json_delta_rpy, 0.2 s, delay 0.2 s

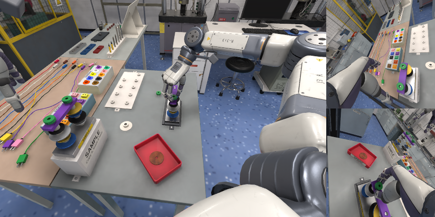R 481 -366 139, 0 -1 -100, -3 100 -1, 25, tips 15 27 124, 24 67 126, 6 68 125, -10 43 56, -22 42 51. L 523 63 328, 0 0 -100, -100 0 0, 96, tips 15 12 123, 21 -106 124, 4 -106 125, -13 -107 122, -28 -104 102. Base. Head -36 45. Camera 116 -48 538, 58 -42 -70, -58 -81 0

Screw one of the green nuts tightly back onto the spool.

{"right": {"position": {"x": 0.0, "y": 0.3, "z": -0.1}, "rotation": {"roll": -0.1, "pitch": 0.2, "yaw": 23.7}, "grip": 0.29, "index": {"index_x": 0.0, "index_y": 1.2, "index_z": 0.0}, "ring": {"ring_x": 0.1, "ring_y": -1.2, "ring_z": 2.2}}}
